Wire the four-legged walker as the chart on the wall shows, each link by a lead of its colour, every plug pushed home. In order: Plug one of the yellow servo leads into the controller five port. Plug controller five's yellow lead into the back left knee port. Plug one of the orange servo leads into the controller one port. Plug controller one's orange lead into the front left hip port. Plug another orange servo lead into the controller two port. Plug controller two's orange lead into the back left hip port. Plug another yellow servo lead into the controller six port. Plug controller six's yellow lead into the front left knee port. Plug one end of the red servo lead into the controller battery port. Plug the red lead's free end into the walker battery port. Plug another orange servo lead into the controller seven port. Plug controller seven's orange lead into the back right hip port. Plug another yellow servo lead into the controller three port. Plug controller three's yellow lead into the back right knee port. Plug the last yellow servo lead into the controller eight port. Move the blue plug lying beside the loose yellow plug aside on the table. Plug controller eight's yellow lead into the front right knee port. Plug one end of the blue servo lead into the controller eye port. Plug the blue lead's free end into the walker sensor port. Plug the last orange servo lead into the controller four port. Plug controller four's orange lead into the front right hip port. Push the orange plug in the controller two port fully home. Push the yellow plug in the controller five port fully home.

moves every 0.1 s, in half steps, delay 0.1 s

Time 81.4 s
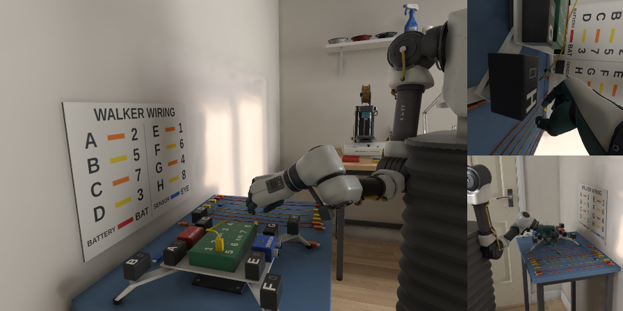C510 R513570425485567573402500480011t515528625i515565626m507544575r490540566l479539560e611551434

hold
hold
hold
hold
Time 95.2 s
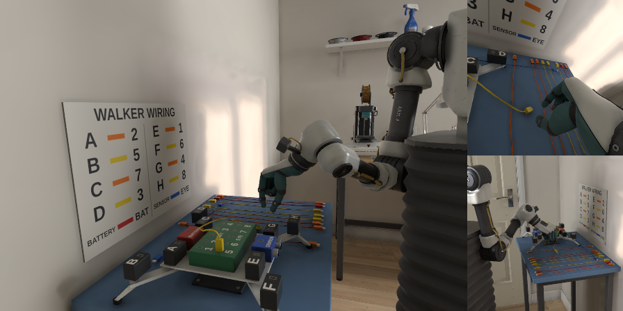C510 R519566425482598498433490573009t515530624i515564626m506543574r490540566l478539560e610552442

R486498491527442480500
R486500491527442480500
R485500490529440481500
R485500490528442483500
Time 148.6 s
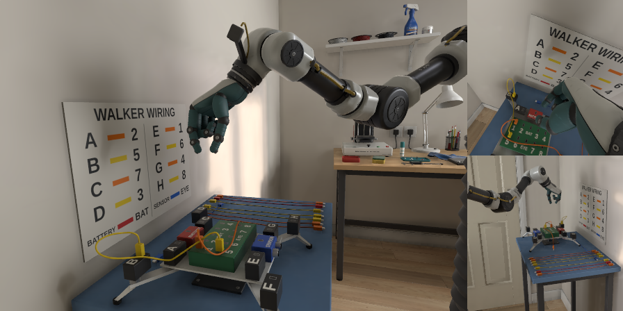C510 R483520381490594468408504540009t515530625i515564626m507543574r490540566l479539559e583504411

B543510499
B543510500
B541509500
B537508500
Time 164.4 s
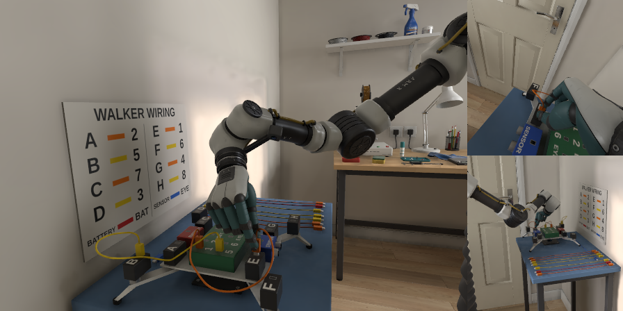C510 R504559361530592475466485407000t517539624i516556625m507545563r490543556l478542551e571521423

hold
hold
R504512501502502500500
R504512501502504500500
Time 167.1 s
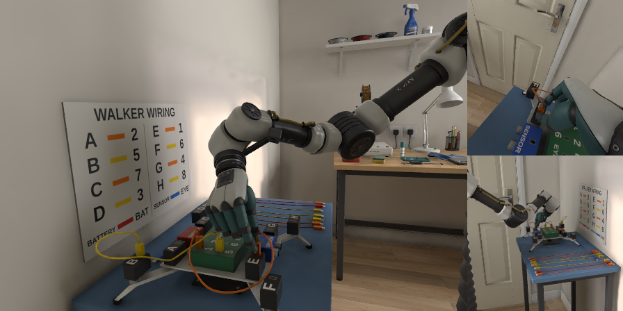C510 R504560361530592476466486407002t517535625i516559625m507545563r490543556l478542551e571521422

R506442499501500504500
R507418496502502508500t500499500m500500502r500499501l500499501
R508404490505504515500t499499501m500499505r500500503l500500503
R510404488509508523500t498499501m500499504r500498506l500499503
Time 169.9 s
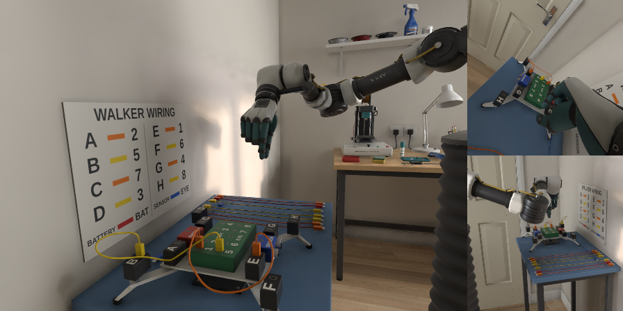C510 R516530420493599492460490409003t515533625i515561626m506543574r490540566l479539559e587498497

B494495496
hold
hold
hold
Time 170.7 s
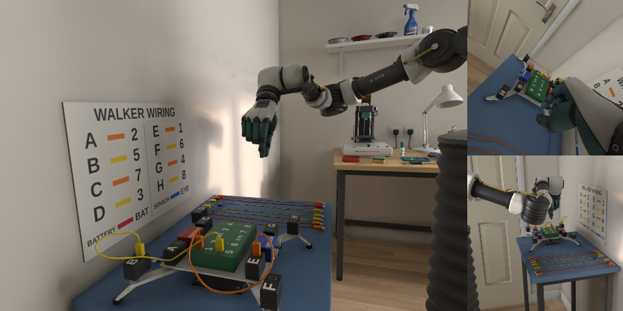C510 R516530422493599493459490409003t515533625i515561626m506543574r490540566l479539559e588498499

hold
R484508509501500504500
R464522524504500507500
R443536538509498516500
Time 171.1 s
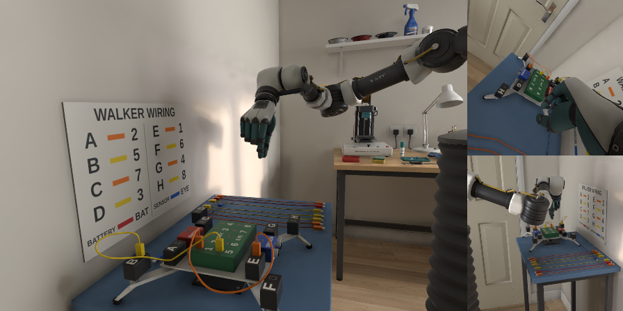C510 R514531423491599493460490409003t515533625i515561626m506543574r490540566l479539559e588498499

R434544543512496523500
R433546545516496530500
R437544544517496532500
R442542542519496534500
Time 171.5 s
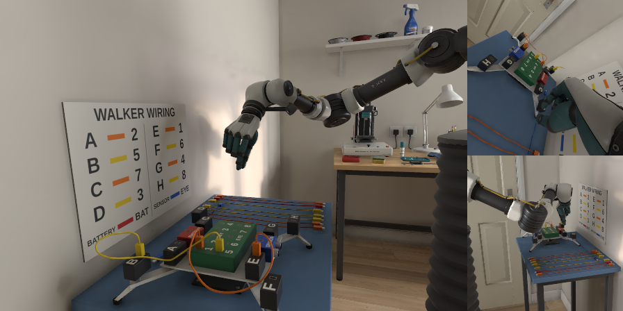C510 R500540433476597502463492407003t515533625i515561626m506543574r490540566l479539559e588507494

R444544541518498534500
R446546541518498534500
R446548541518498534500
R447552543518500534500
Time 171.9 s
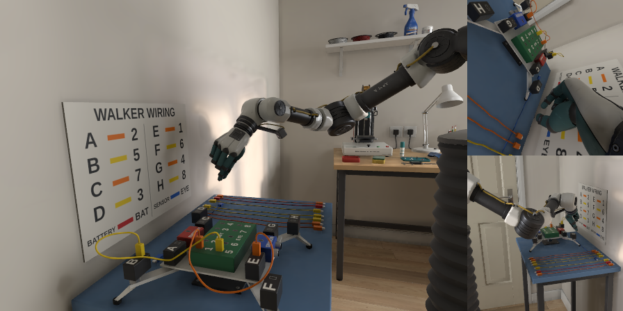C510 R486551443452587513467496406003t515533625i515561626m506543574r490540566l479539559e590515488

R447558543518500534500
R453568543516500530500
R459570536515500527500
R474556523510500518500
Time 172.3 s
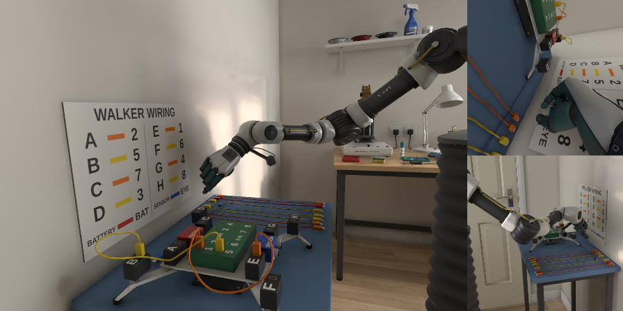C510 R475564452436573522467500405003t515533625i515561626m506543574r490540566l479539559e591522480

R489536510
R499516503
hold
hold
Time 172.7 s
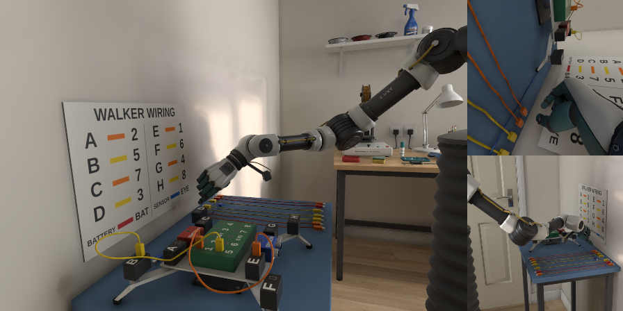C510 R473570453433571523468500405003t515533625i515561626m506543574r490540566l479539559e590524477

hold
hold
hold
R504494501
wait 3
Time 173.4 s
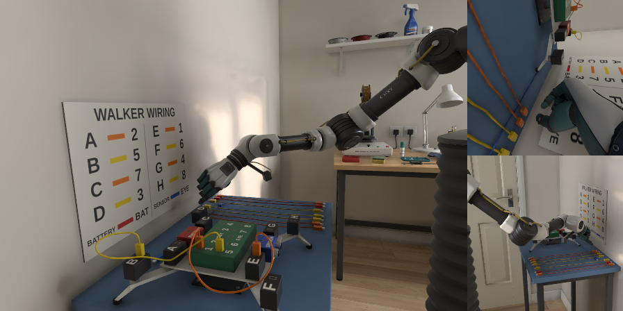C510 R474570453433571523468500405003t515533625i515561626m506543574r490540566l479539559e591524477

R503526495502502506500
R502554493501502510500
R497562497
R486540502501502504500
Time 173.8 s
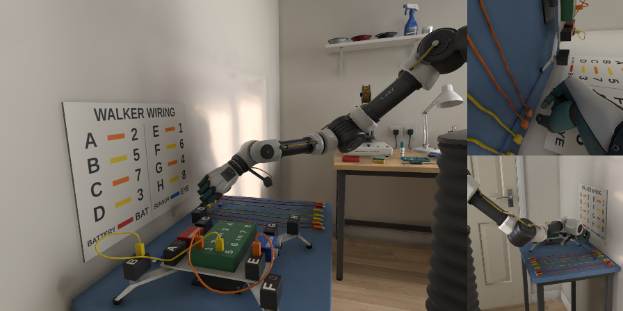C510 R474575453431568524467500406003t515533625i515561626m506543574r490540566l479539559e591527474

R482522504
R487510504
R494500502
hold
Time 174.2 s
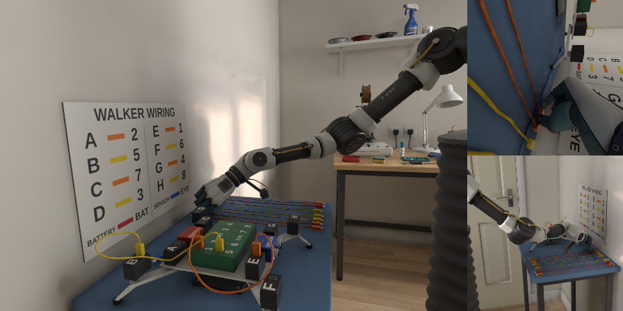C510 R470582454430567525466500406003t515534625i515561626m506543574r490540566l479539559e587526468

hold
Rt501506500i501495500
hold
Rt500502499i500498499
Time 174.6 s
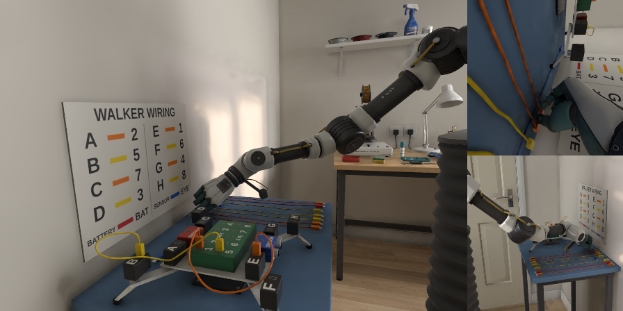C510 R469581454430567525466500406001t515535625i516559626m506543574r490540566l479539559e587526467

Rt501507497i501493497m500500499r500500499
Rt501513495i502487495m500500497r500500497l501500498
Rt502516494i503483494
R504500501m500500497r500500497l501501497
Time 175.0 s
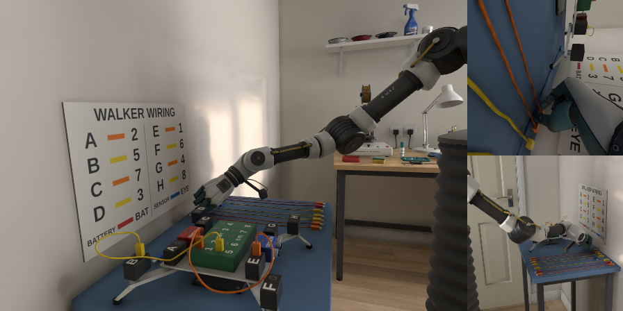C510 R469582454430567525466500406000t515537624i516559625m506543572r490540564l479539558e587526467

Rm500500497r500500497
Ri502490496m500500497r500500497l500500498
Ri502490496m500500497r500500497l500500498
Rm500500497l500500498
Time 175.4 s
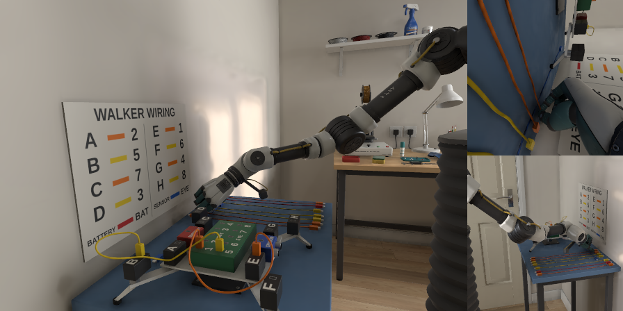C510 R469582454430567525466499406000t516542622i517554624m506544568r490540560l479540554e587526467

Ri502489496m500500497r500501497l500501498
R504496499500500500500m500500497l500501498
Rt501510496m500500497l500501498
Rt501511496r499501498
Rm500501498l500501499
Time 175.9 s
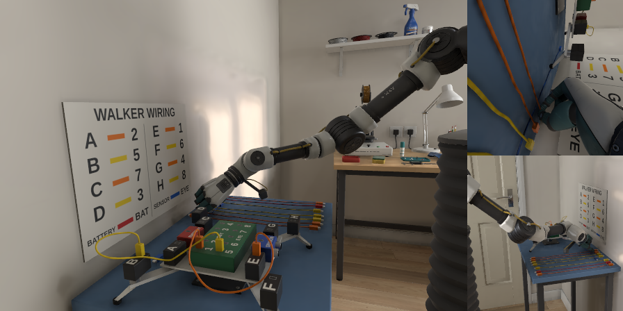C510 R469581454430567525466499406000t516542622i517553624m506544564r490541557l478541552e587526467

R504496499r500501499
Ri502489495r500502499
hold
hold
R504496499
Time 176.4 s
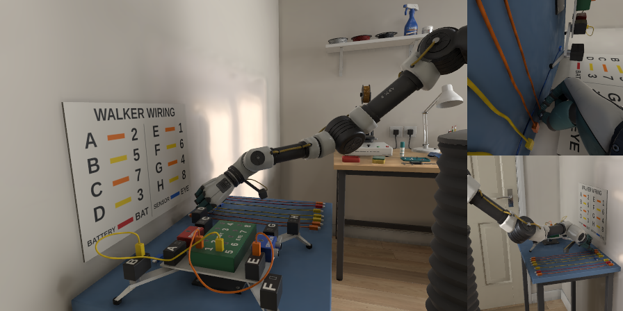C510 R469581454430567525466499406000t517542623i518554624m506545563r490543556l478542551e587526467

Rt500505498i500493497m500500502r500498502l500500501
Rt499497501i499501500m500499507r500498504l501499503
Rt498491502i498506501m500500507r500498509l501498505
Rt499491502i498508501m500500504r500499505
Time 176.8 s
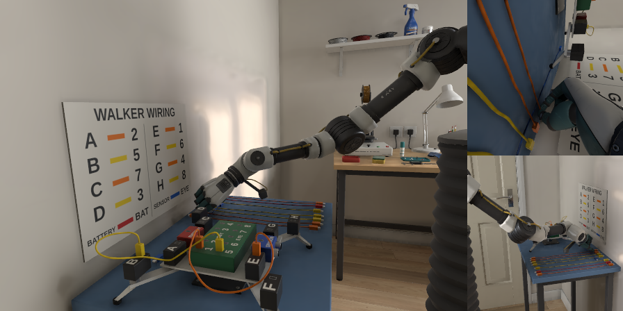C510 R469581454430567525466499406000t516540623i517554624m506544568r490541559l478541553e587526467

Rt499493501i498507501m500500502
R506492498t500497500i499503500m500500502r500500502l500500502
R512480498m500500502
R516468499t500501500i500499500m500500502r500500502l500500502
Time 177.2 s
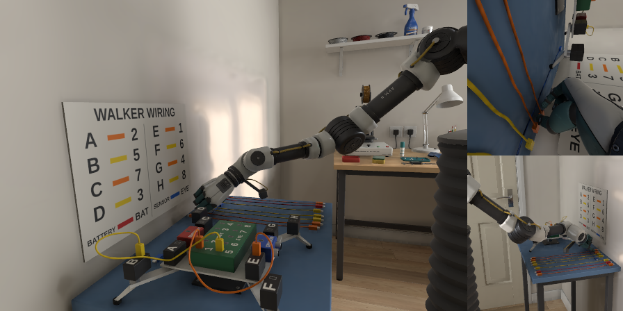C510 R470581454430567525466499406005t515532624i515561625m506544572r490540564l479540558e588526469

R518458498m500500502r500500502
R518456498l500500501
R518454498m500499501
R516458497
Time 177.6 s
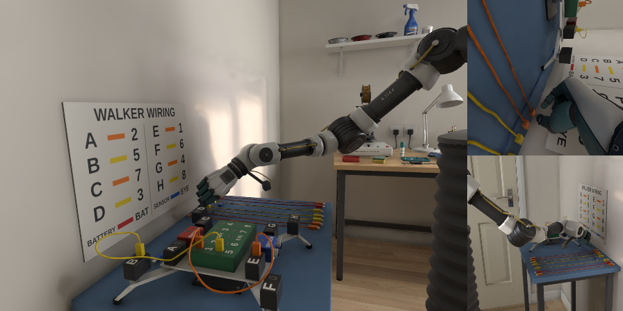C510 R473574454430567525466500406004t515533624i516560625m506544574r490540566l478540559e591527474

R510472497l501499501
hold
hold
R500500500
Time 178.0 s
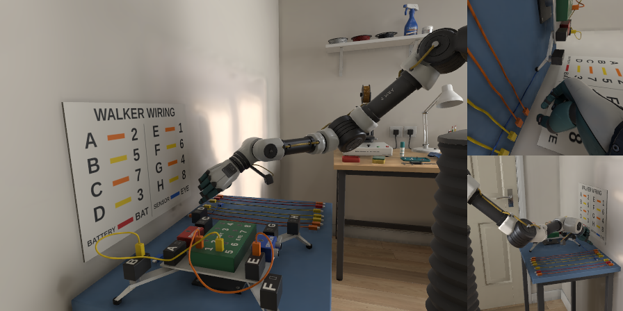C510 R474570453430567525466500406003t515533624i516560625m506543574r490540566l479539560e592526478

R491524499499506498500
R480550498499512496500
R474554498501510496500
R473542502
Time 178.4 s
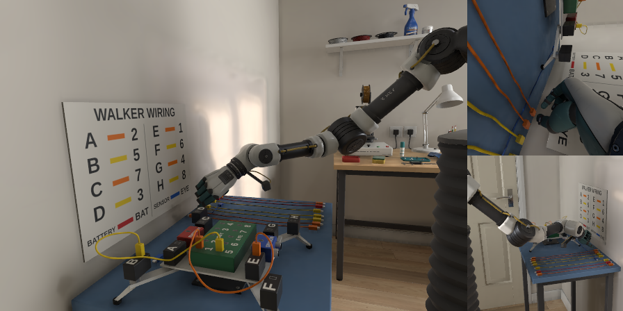C510 R471577454433568528461500408003t515533624i516560625m506543574r490540566l479539560e590527472

R479522507
R487510506
R495500504
hold
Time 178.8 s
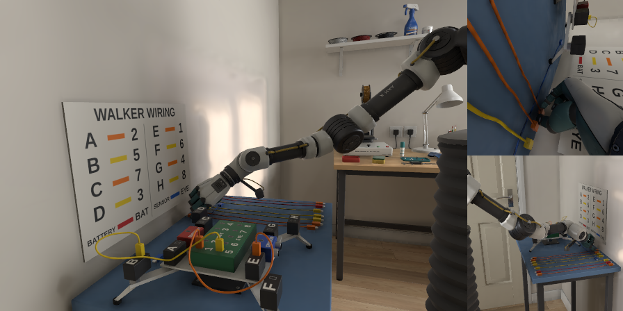C510 R466582455433568529461500408003t515533624i516560625m506543574r490540566l479539560e583524463

Ri500501500
Rt501500500
hold
Rt500505500i500497501
hold
Rt500502500i500499500
